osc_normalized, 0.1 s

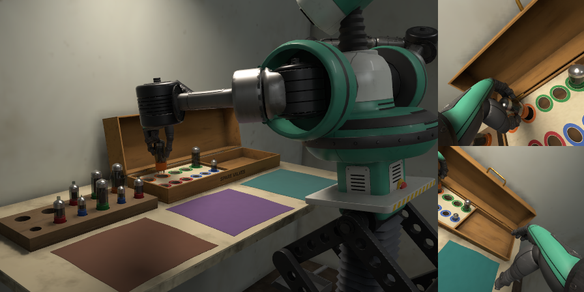R 459 -305 1039, 0 0 -100, 100 0 0, 96, tips 15 -12 123, 21 106 124, 4 106 125, -13 107 122, -28 104 102. L 633 84 899, 0 1 -100, -100 -5 0, 35, tips 16 -20 124, 24 -70 125, 6 -71 125, -10 -43 56, -22 -41 51. Base. Camera -399 932 1209, 66 -72 -21, -73 -68 2

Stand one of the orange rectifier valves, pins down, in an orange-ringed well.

[0.000, 0.000, 0.000, 0.000, 0.000, 0.000, -1.00, 0.000, 0.000, 0.000, 0.000, 0.000, 0.000, 0.000, 0.000, 0.000, 0.000, 0.000, 0.000, 0.000, 0.000, 0.000, -0.002, -0.002, -0.003, 0.000, 0.000, 0.000, 0.57, 0.000, 0.000, 0.000, 0.000, 0.000, 0.000, 0.000, 0.000, 0.000, 0.000, 0.000, 0.000, 0.000, 0.000, 0.000, 0.000, 0.000, 0.000]
